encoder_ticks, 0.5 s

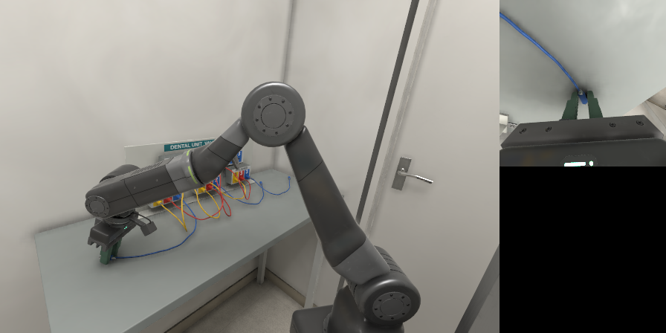R joints -75 45 69 -3 48 9, 296 607 864, 12 28 -95, -92 38 0, 17. Torso joints 345. Base. Camera -253 387 1298, 92 -23 -31, -22 -97 8
1192,2556,2836,2012,2598,2155,17,345,0,0,2048

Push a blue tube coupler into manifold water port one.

1191,2548,2840,2011,2602,2156,0,345,0,0,2048
